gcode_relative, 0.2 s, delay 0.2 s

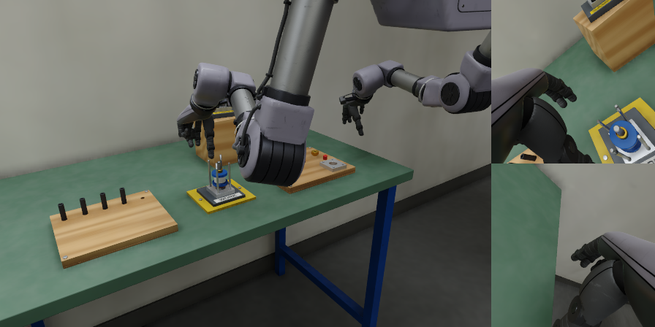R 612 -203 945, 5 -22 -98, 99 -12 7, 96, tips 15 -12 123, 26 105 124, 5 106 125, -16 106 122, -40 102 103. L 433 365 1005, 1 1 -100, -97 -26 -1, 88, tips 15 6 124, 25 -96 126, 5 -97 125, -11 -40 65, -27 -38 59. Base. Camera -515 511 1365, 88 -25 -40, -28 -96 -3

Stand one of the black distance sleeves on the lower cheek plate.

T2 G91 G1 X1.7 Y43.6 Z-8.2 A0.0 B-0.6 C-0.1 S55.6
T2 M100 (thumb) 0.1 -7.3 0.4
T2 M100 (index) -0.6 6.5 -0.1
T2 M100 (middle) 0.0 7.2 0.6
